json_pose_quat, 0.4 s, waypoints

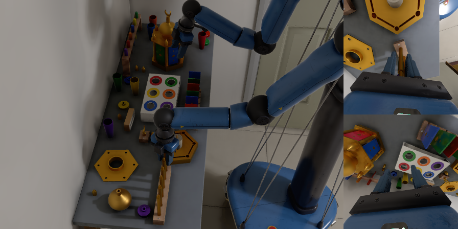R 467 -379 213, 22 -9 -97, -22 97 -14, 54. L 595 108 103, 0 0 -100, -71 71 0, 27. Base. Camera 724 1082 1404, -11 -67 -73, -99 16 0
{"right": {"position": [0.467, -0.379, 0.213], "rotation": [0.107, -0.116, 0.986, -0.060], "gripper": 0.054}, "left": {"position": [0.595, 0.108, 0.103], "rotation": [0.001, 0.383, -0.924, -0.001], "gripper": 0.027}, "base": [0.000, 0.000, 0.000]}

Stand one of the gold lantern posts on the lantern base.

{"left": {"rotation": [0.000, 0.382, -0.924, -0.001], "gripper": 0.003}}
